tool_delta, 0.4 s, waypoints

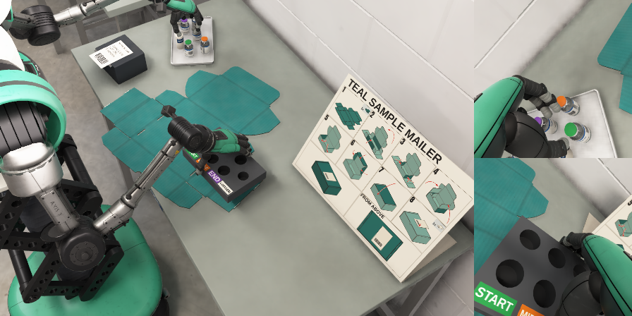R -50 1041 797, -1 100 0, 78 1 62, 96, tips 17 -22 117, 21 115 119, 4 114 121, -12 114 118, -28 106 101. L -167 1026 1300, -1 100 1, -94 0 -34, 35, tips 15 -22 125, 24 -72 125, 6 -72 125, -10 -41 66, -21 -39 60. Base. Camera 1947, -1 79 61, 100 1 0

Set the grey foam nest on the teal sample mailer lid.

R591546499499500495500t497502500i500491504m500495501r501497501l500500500 L500500500500500500501t500500500i500500500m500500500r500500500l500501499 B500500500
